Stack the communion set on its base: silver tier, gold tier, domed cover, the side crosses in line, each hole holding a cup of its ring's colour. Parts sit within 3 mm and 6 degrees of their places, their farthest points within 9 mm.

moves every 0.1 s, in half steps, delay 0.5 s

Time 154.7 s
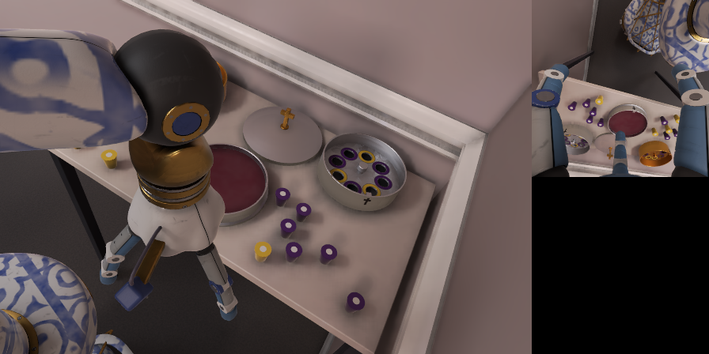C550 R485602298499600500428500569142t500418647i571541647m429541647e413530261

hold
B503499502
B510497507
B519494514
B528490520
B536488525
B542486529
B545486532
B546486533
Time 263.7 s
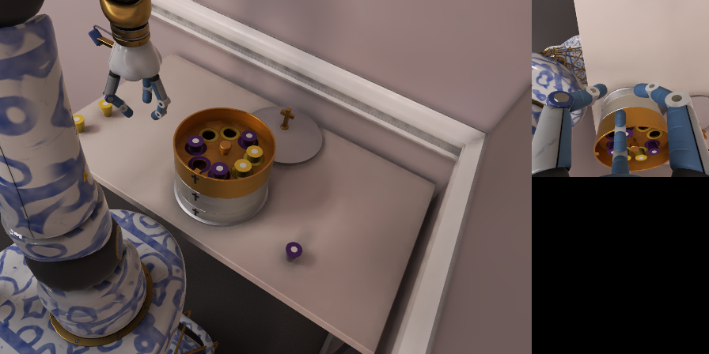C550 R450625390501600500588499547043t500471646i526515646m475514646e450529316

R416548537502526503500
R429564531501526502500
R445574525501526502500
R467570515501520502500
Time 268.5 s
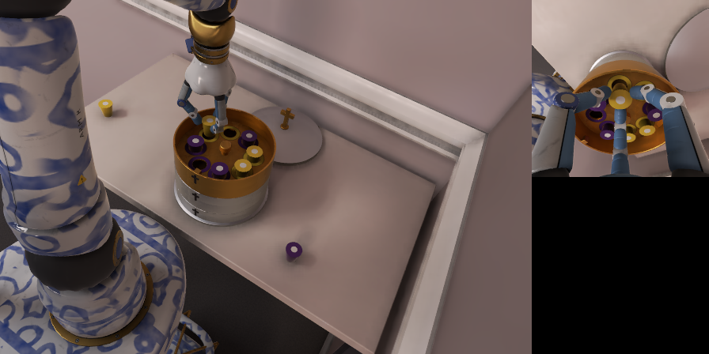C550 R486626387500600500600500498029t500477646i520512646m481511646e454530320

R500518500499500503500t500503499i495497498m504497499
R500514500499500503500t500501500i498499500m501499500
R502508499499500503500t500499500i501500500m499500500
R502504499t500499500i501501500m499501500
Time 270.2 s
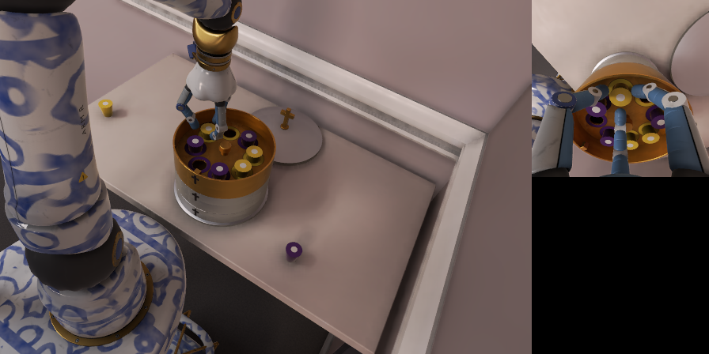C550 R485628387496600499600504497037t500473647i523513647m477513646e454530322

R409530551500524500500e470510545
R411532550502524499500
R409534551502524499500
R411534550501524502500
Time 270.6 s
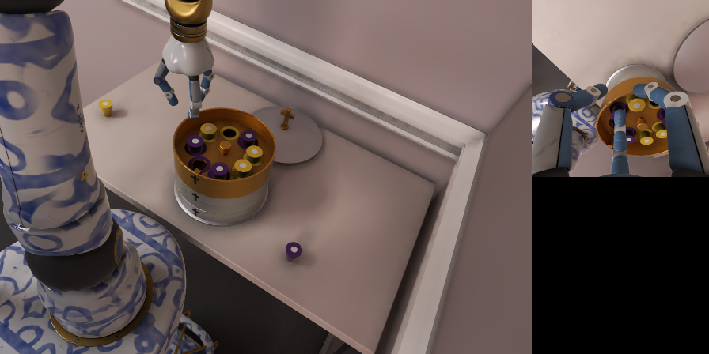C550 R472622394497600499599502483042t500471647i525515647m475514646e452530321

R410536553503526501500
R411538550502526499500
R413542549502524499500
R419552548503524501500
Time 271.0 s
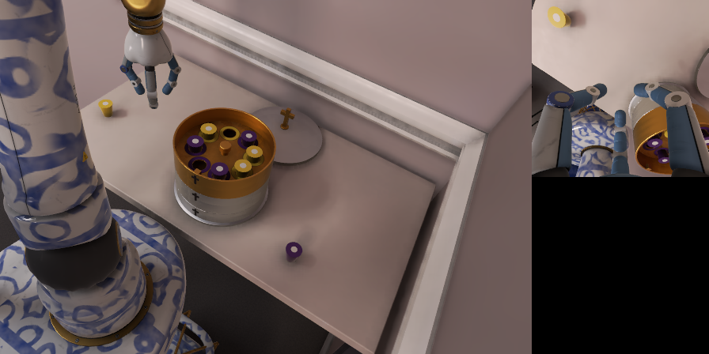C550 R452628405499600499594501466043t500470647i526515647m474515646e446532331

R429560541503522501500
R451558528500518500500
R476548514501514502500
R492528506
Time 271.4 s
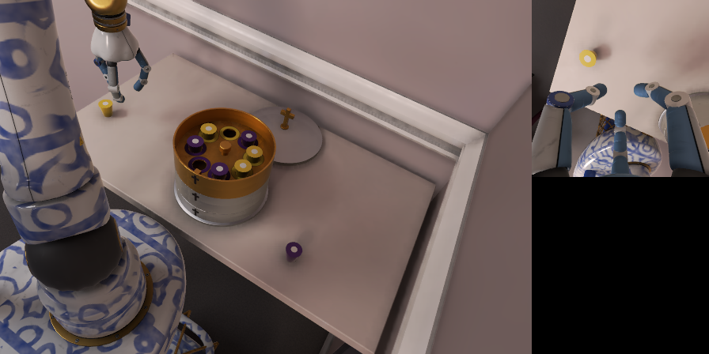C550 R433636416500600499586500449043t500470647i526515647m474515646e438538342

hold
hold
hold
hold
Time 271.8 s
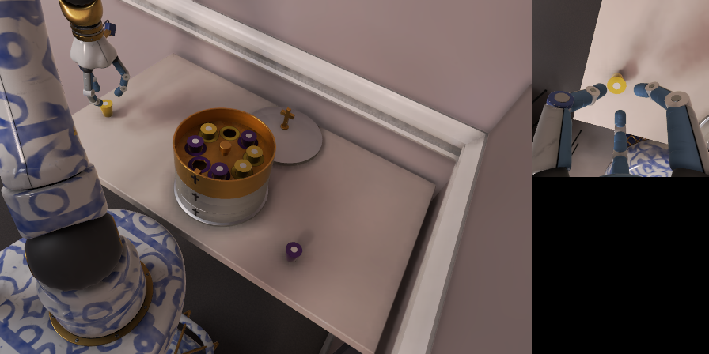C550 R420648424500600499577499436043t500470647i526515647m474515646e429546353

R503512501
R503524501
R503526501
R503518501t500503500i498499500m502499500
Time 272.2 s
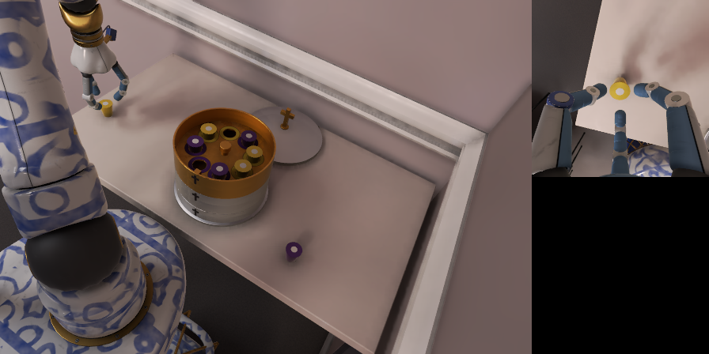C550 R419651424499600500576500435043t500470647i526515647m474515646e428548354

R502510499t500505500i493496500m507496500
R500506500t500505500i491495500m508495500
Rt500505500i496497500m504498500
Rt500505500i496498500m504498500
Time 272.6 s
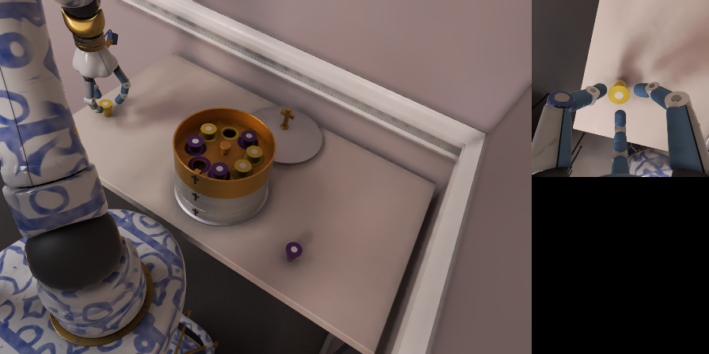C550 R420654424499600500576500435043t500470647i526515647m474515646e428548355

Rt500502499i497498499m503498499
R502496499t500504498i492496497m507495497
R507476496t500505497i492495496m508495496
R516452492t500505498
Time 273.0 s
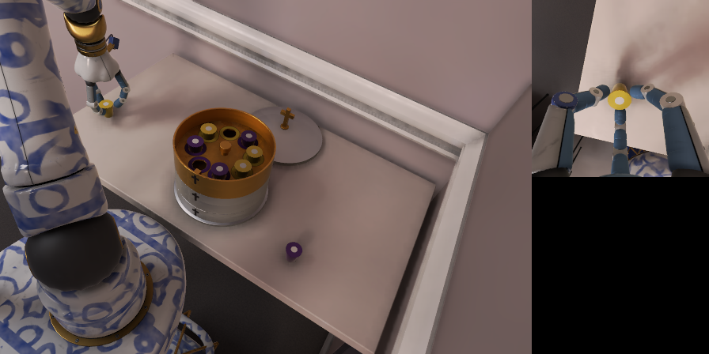C550 R420656424499600500576500435031t500475647i520511647m480511647e427549356

R539436483i493496497
R563432472499502498500m507497497
R579434464i493497497
R585442462
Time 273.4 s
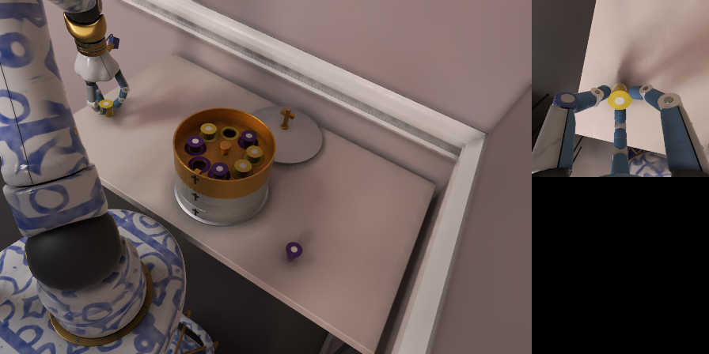C550 R420655424499600500576500435029t500476646i518511647m481511647e427549356

R591448460500502500500
R591452460
R594454456
R592456457
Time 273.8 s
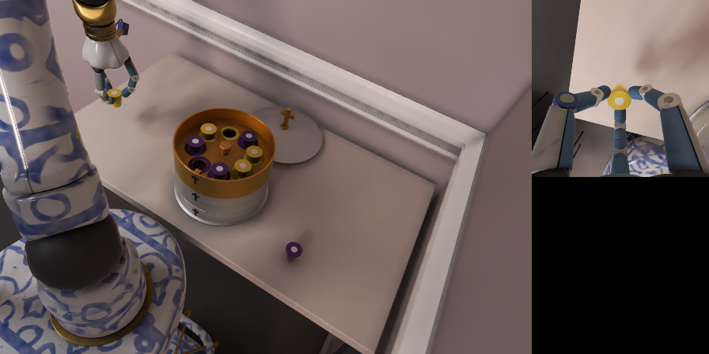C550 R430642420500600500575500434028t500476646i518510646m481511646e433543349

R593456459
R595456458499502498500
R595458458
R594460456497502499500
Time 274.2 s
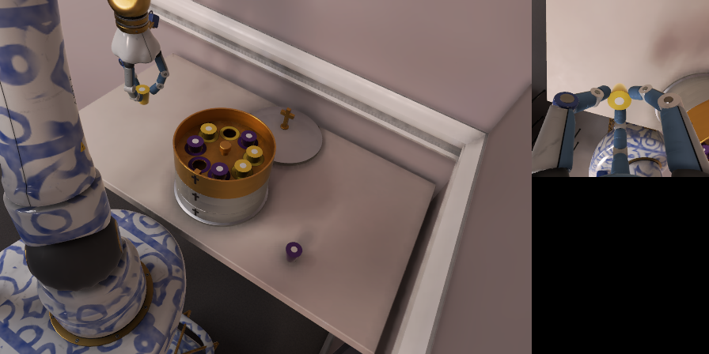C550 R449631411499600501575501434028t500476646i518510646m481511646e442535338

R595470458
R595484458
R584510463499502498500
R566536470
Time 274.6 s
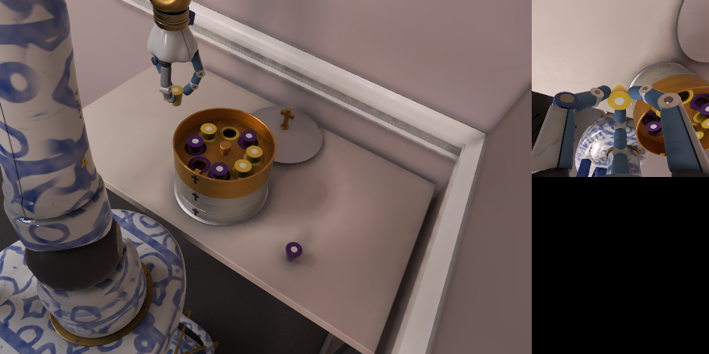C550 R469622402499600501574501433028t500476646i518510646m481511646e449532329

R539550483
R516546492
R503528498
hold
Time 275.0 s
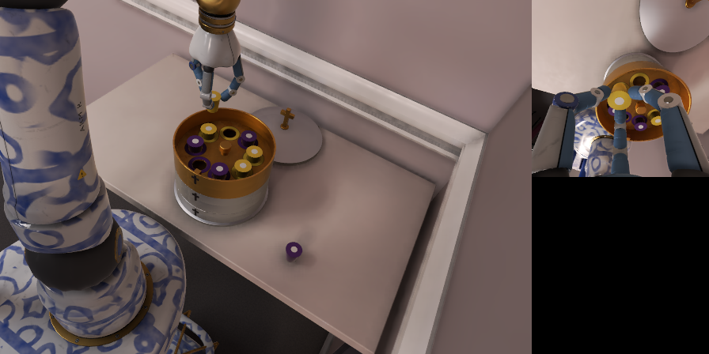C550 R489617393499600500574501433028t500476646i518510646m481511646e453531324

hold
hold
R501510502
R501520502
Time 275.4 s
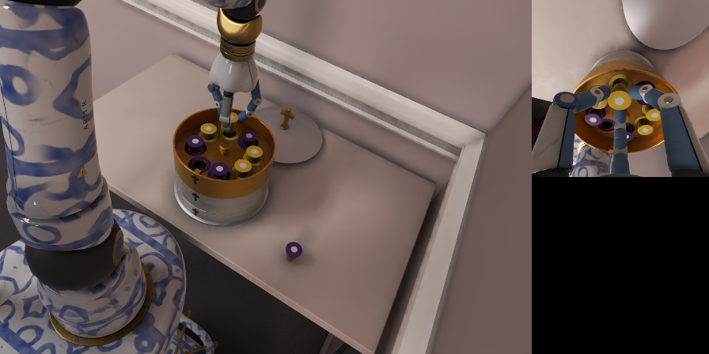C550 R496626389499600500573500432028t500476646i518510646m481511646e455531327

R501522502
R500518500t500504499i495498498m505497498
R500512500t500501499i498499499m502499499
R500508500t500499500i501500500m499500500
Rt500499500i501501500m499501500
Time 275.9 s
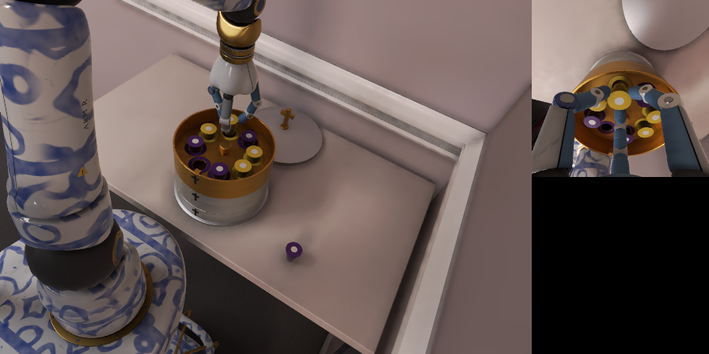C550 R496627390500600500573500432028t500476646i518510646m481511646e455532328

R500502500t500498500i502501500m499501500
Rt500497500i502501500m498501500
Rt500498500
Rt500499500i503502500m498501500
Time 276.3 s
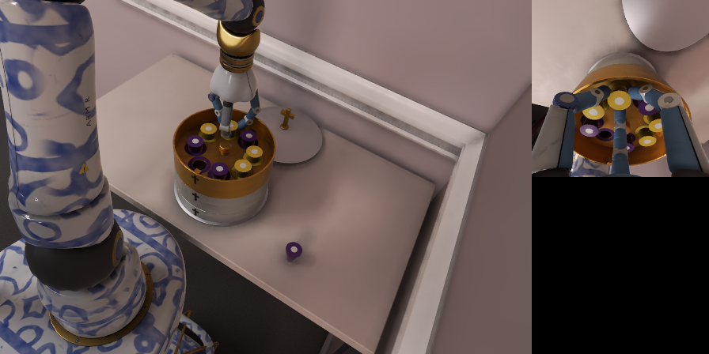C550 R496631390500600500573500432029t500476646i519511647m481511646e455532330

hold
R502496499
R502478499500498500500
R504460492500496500500
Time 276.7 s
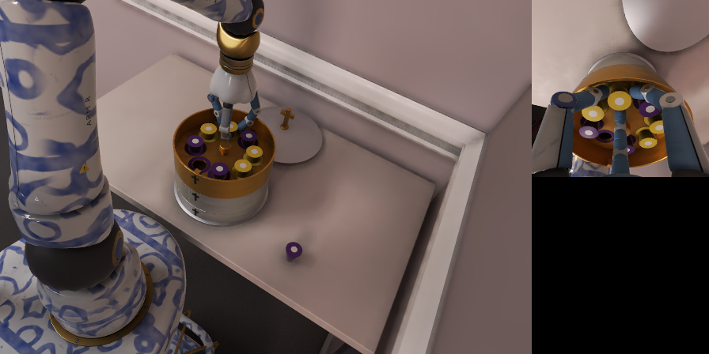C550 R496632390500600500573500432034t500474646i521512647m479512647e455532331

R519458468500492500500
R537466441500488500500t500498500i502501500m497502500
R550478423500486500500
R556486414499484498500
R559492409497482499500
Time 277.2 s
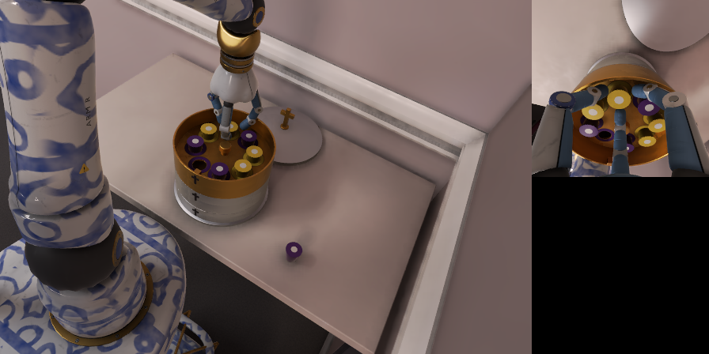C550 R496630390500600500574500432038t500473646i524514647m477513647e455532330

R560496407497482499500
R560498407499484498500
R560502407499484498500
R558514410498484501500
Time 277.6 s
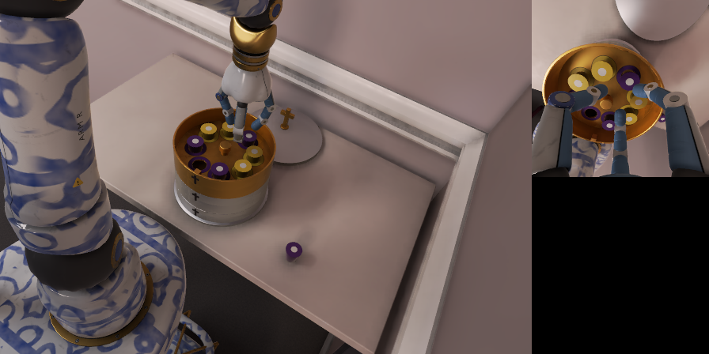C550 R503623379500600501579501438041t500471646i525514647m475514647e456530320

R556530414497484499500
R550550423497482499500
R543568435499482498500e526510557
R532586452499484498500
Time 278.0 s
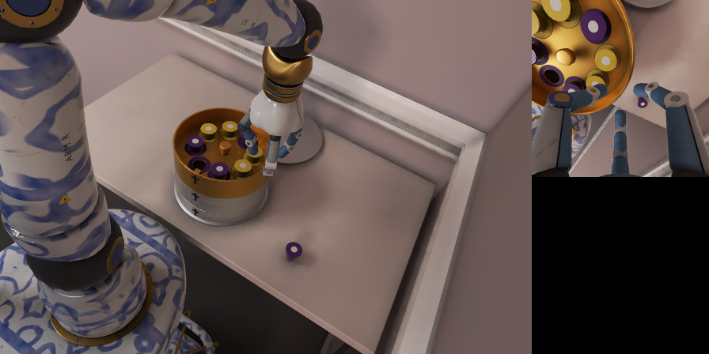C550 R516622359500600501586500449043t500471646i525515647m474515647e457529311

R521594467499484498500
R512582482499486498500
R504560492499490498500
R499530498
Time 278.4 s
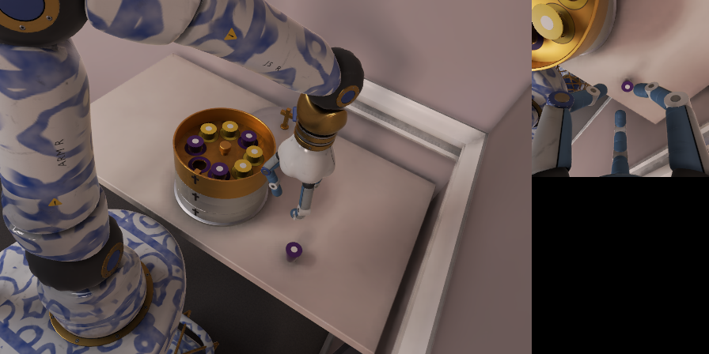C550 R527628341499600500592501460043t500471646i525515647m474515647e460530314

R500510500
hold
hold
R499510503
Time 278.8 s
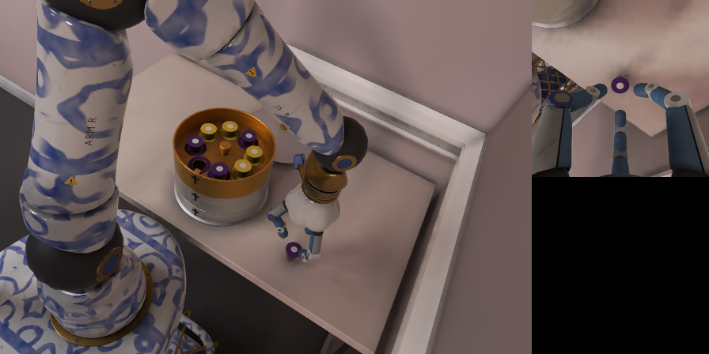C550 R532647333499600500596501471043t500471646i525515647m474515647e469534328

R501522504
R501524504
R500516500t500502500i497498500m503498500
R500508500t500508500i495497500m507496500
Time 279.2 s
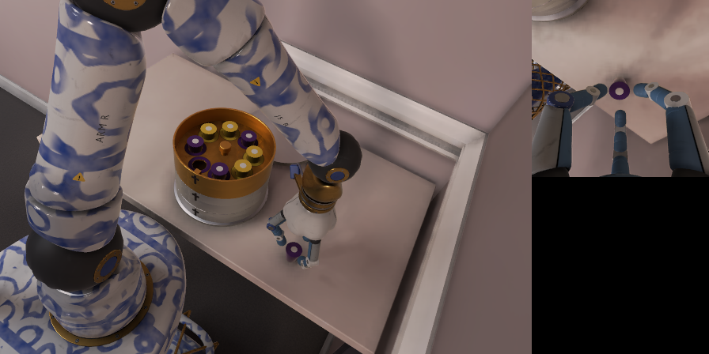C550 R533651333500600500596500473043t500471646i525515647m474515647e471535330

R500506500t500504500m504497500
Rt500505500i495497500m505497500
R500500500i498499500m501500500
Rt500503499i496498498m505497498
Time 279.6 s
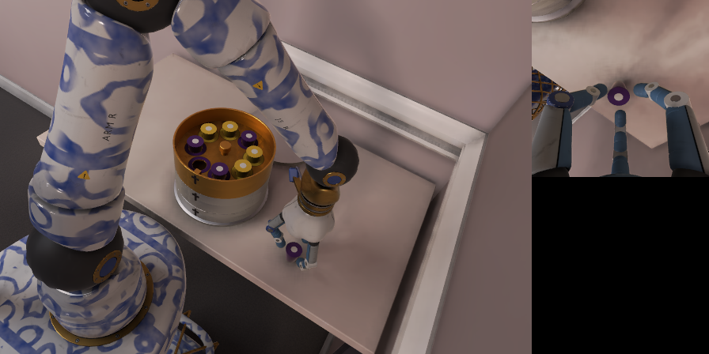C550 R533654334500600500596500473043t500471646i525515647m474515647e473536332

R500494500t500503498i496498497
R500474500t500504499i494497498m506496498
R498450501t500505499m506496498
R490424507i495497499
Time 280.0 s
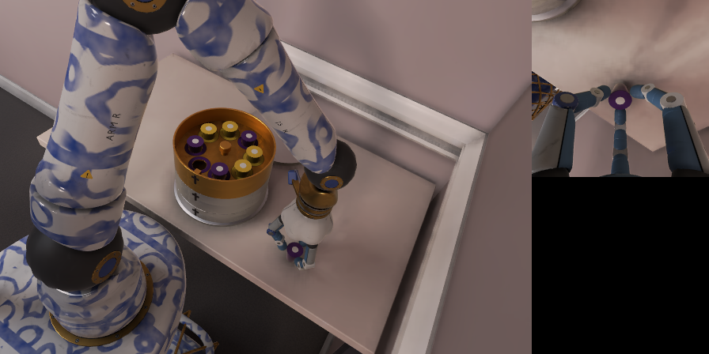C550 R533656334500600500596500473032t500476646i521512647m479512647e474537333

R480406513t500505498i495497498
R467402522i494496497m507496497
R457408529t500506498i493496497m508495497
R442420536500496500500
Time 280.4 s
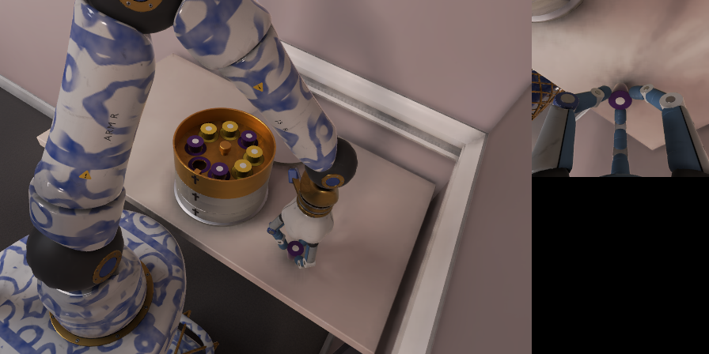C550 R533654334500600500596500473030t500477646i519511646m480512646e473536332

R431432544501490502500
R423444550499488503500
R418456553499490503500
R413466556499488503500
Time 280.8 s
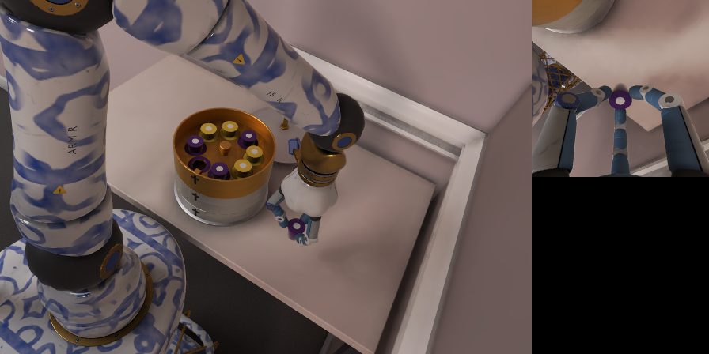C550 R529635336500600500596500473029t500478647i519511646m480512647e462530317

R410474556499488503500
R409486559501490502500
R411500558501492502500
R420526549
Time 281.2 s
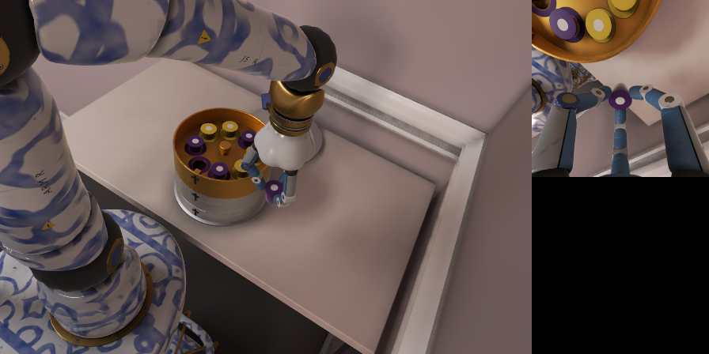C550 R515620345501600500598499478029t500478647i519511646m480511647e455529297

R436548541
R462554523
R482548510501498502500
R495528503
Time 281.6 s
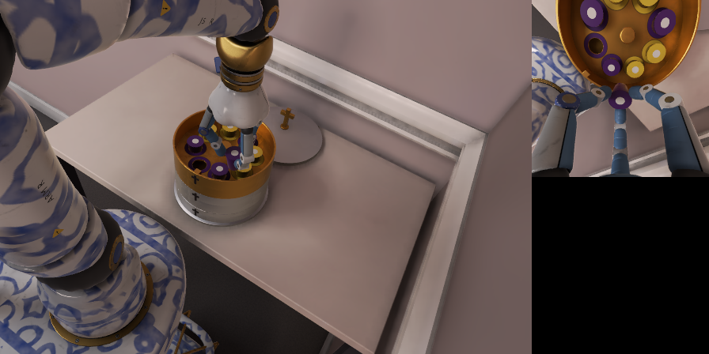C550 R497614357501600500599499486029t500478647i519511646m480511647e454530291

R498510501
R500502500501500502500
hold
hold
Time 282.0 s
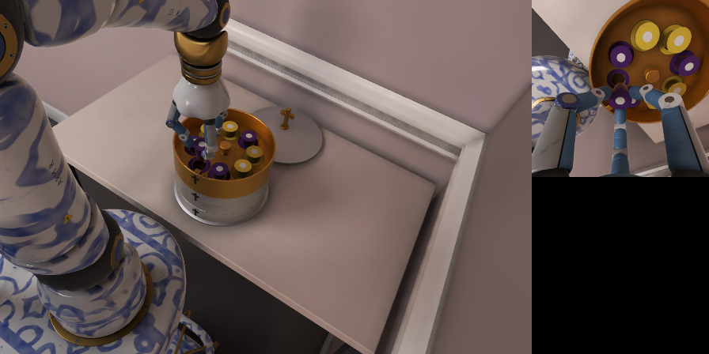C550 R484622365501600499599499488029t500478647i519511646m480511647e453529296

R500508500497500502500
R498518501492500503500
R499522503491500501500i494496498m507495497
R501518502494500502500t500505498i496497498m505496497
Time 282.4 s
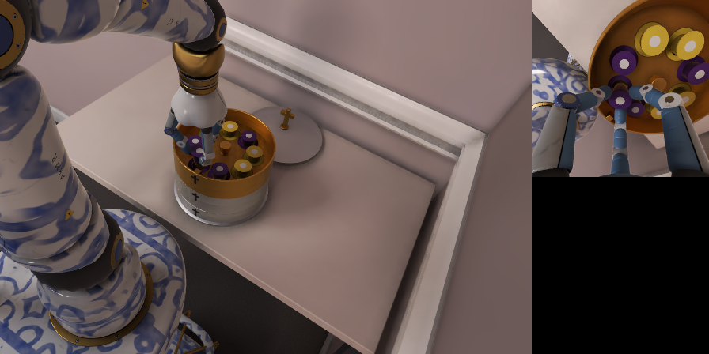C550 R483626366500600500599500489029t500478647i519511646m480511647e454529298

R501512502497500502500t500502499i498499499m502499499
R501508502497500502500t500499500i500501500m499500500
Rt500499500i501501500m499501500
Rt500498500i502501500m498501500
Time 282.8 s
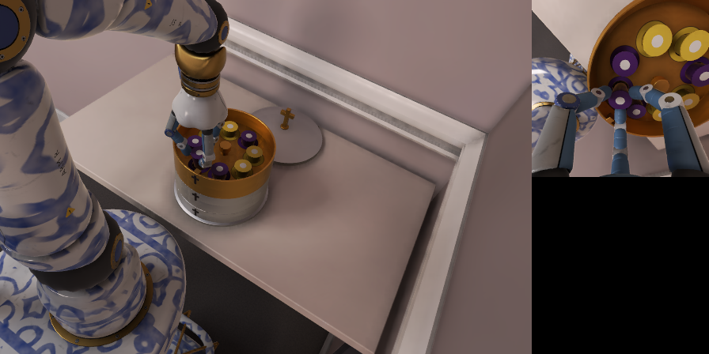C550 R483628366499600497599501489029t500478647i519511646m480511647e454529301

R500500500t500497500i502501500m498501500
Rt500497500i503501500m498501500
Ri502501500
hold
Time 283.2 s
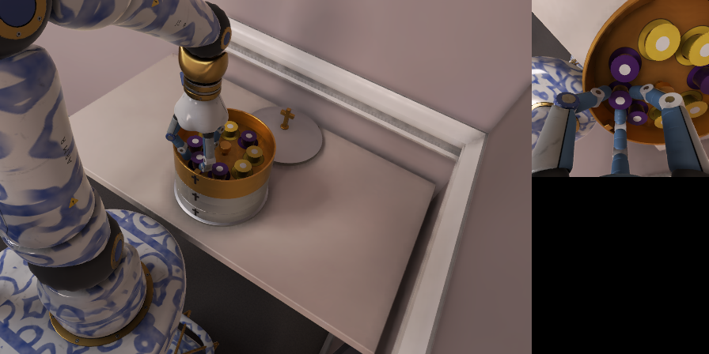C550 R483631366497600493599502489031t500477647i520512647m480512647e454529306

R500496500
R503482505500496500500
R511466512500490500500t500504500i498499500m503498500
R530464533500480500500t500503499i497498499m503498499
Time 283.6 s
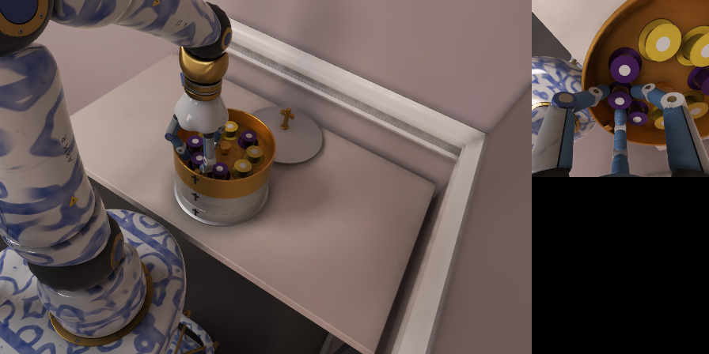C550 R483631366497600493599502489036t500474647i522513647m477513647e454529307

R547468555503470501500t500506498i493496497m507496497
R557476567503464501500t500502500i497498500m502499500
R561480570503464501500t500502499i498499499m503498499
R562484571503462501500t500500501i501501502m499501502
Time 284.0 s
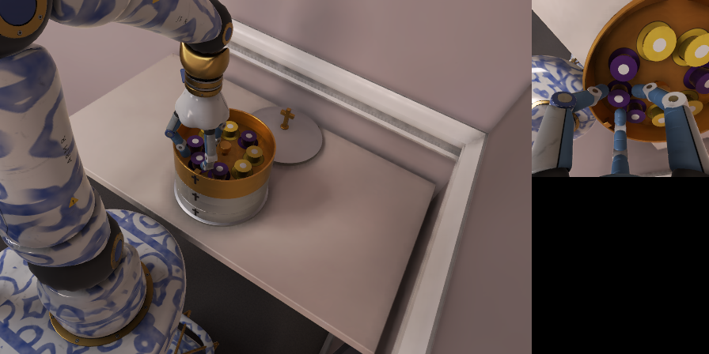C550 R483629367497600493600502491038t500473647i523513647m477513647e454529306

R562486574503462501500t500501500i499499500m501499500
R562488571504462499500t500504499i495497498m505497498
R562488571504462499500t500500501i500500501m499500500e520530576
R560488571504464499500i502501501m498501501
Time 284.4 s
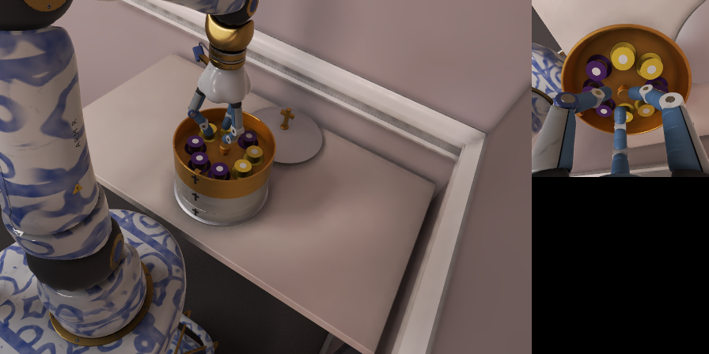C550 R493622378498600494599503513027t500478646i518510645m481511646e455529315

R559492573504464499500t500498501
R562498571504462499500t500499500
R562506571503462498500
R557522567503462498500
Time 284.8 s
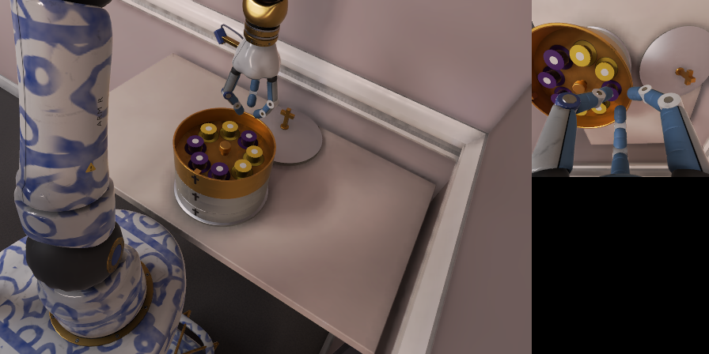C550 R507619394498600496592504540022t500480646i516509645m484509645e459534333

R551540562504462499500
R542560549504464499500
R531574535503466498500
R515568519503472498500
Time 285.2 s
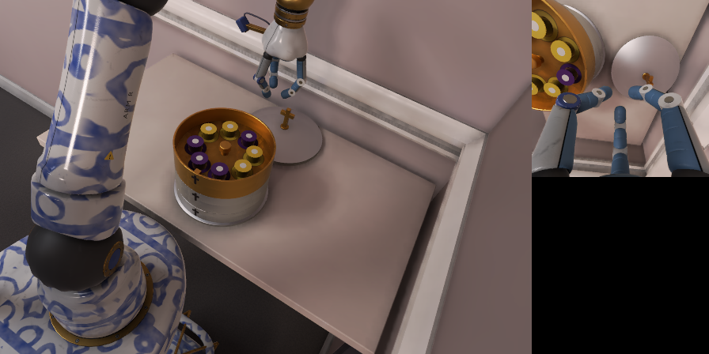C550 R520618410499600497577503564027t500478647i519511646m481511646e467542349

R504550507502480499500
R501526502502490499500
hold
hold
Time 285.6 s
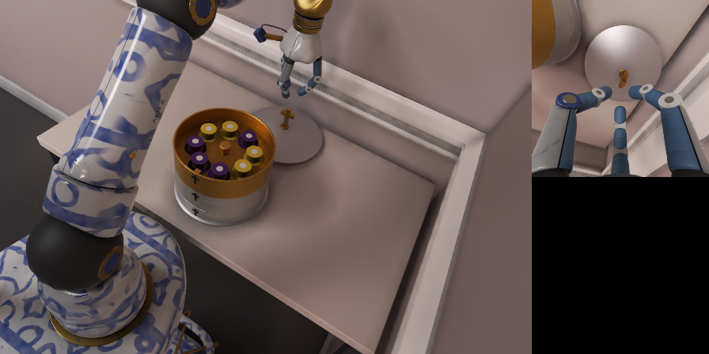C550 R530628421499600499557502582028t500478647i519511646m481511647e477555360

hold
R499516498
R499530498
R499534498
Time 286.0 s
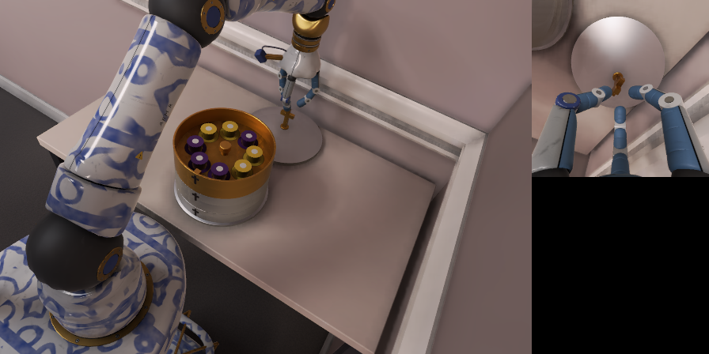C550 R532637423500600499546501589028t500478647i519511646m481511647e480559363

R499530498t500503500i498499500m502499500
R500522500t500505500i496498500m504498500
R500514500t500505500m504498500
R500506500t500505500i496498500m504498500
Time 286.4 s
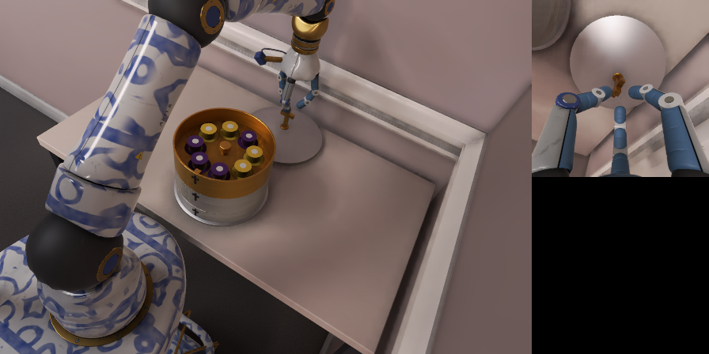C550 R532640423500600500546500589028t500478647i519511646m481511647e480558363

Rt500505500i496498500m504498500
R500500500t500501500i496498500m504498500
Rt500499499i496497500m505497500
Ri495497500m505497500
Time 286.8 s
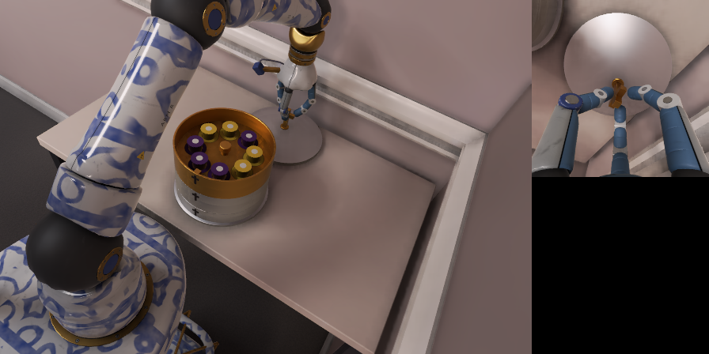C550 R532645423500600500546500589022t500482647i517510647m483509647e480560364

Rt500504499i498498499m502499499
Rt500508498i495497497m504497497
Rt500511496i492495494m507495494
R500496500t500510495i491494494m508493494
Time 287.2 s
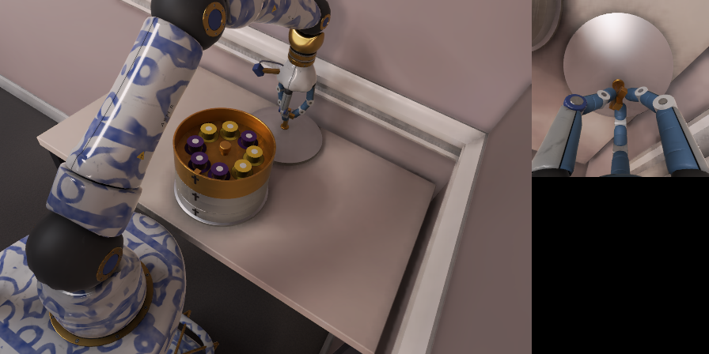C550 R531646423500600500546500589015t500484647i513508647m487508647e480560364

R500482500i493493495
R500462500i495493496
R498436497m506493496
R497412492498500501500i496493497m505493496
R496400491
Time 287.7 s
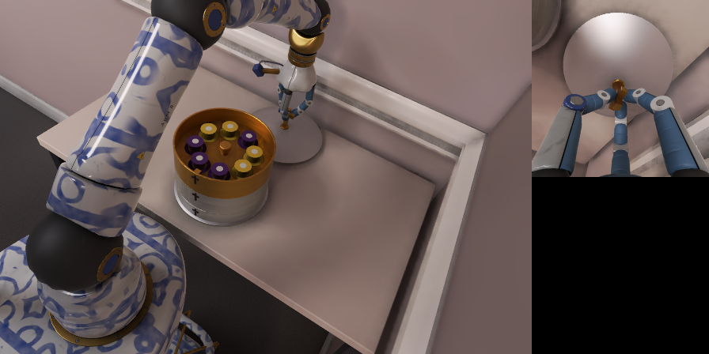C550 R531646423500600500546500589009t500486647i509507646m491507646e480560364

R496398491
R494396492498502501500
R493396490
R491402487i496493496m504492496
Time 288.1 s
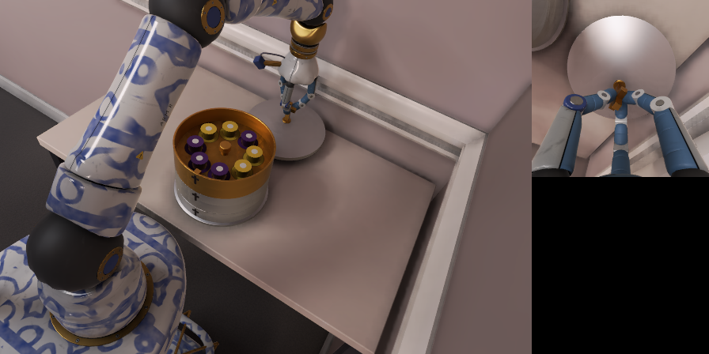C550 R531639423500600500546500589007t500486646i508506645m492506645e479558363

R485412478498500501500
R472438461
R458468444498500501500i498493497m503493497
R445490429
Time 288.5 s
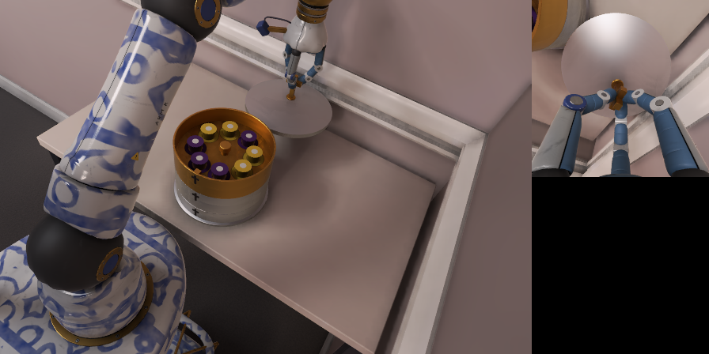C550 R530618421500600499547501589007t500485646i508506645m492506645e479554359

R439506423497502502500
R440512422
R439512423
R438512422
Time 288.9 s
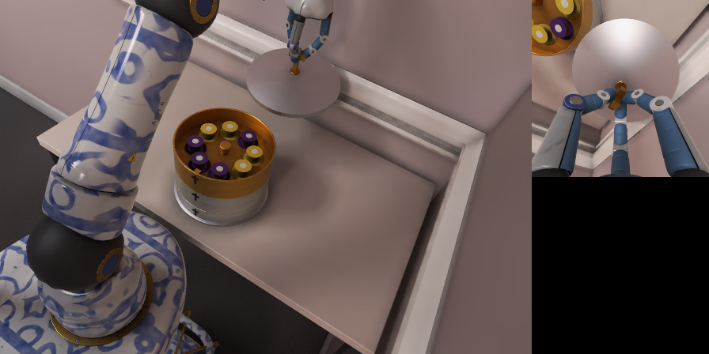C550 R527600416499600498547502588007t500485647i508506645m492505645e477549355

R439512423497500502500
R441510427t500511495i499493498m502493497
R448508434497502502500
R461506449
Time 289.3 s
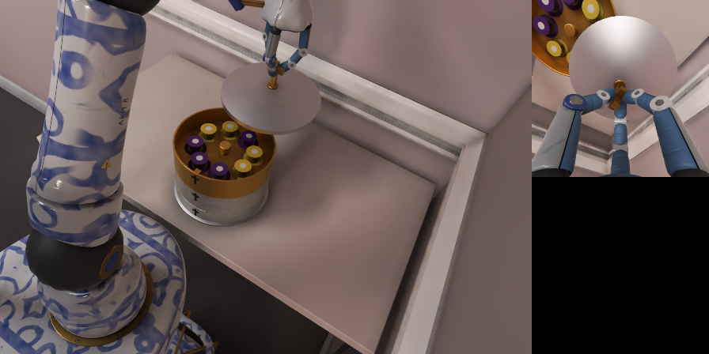C550 R515601401499600497548503588007t500485647i508505645m492505645e465537338

R473502467t500510495i493496495m507495495
R487498485
hold
hold
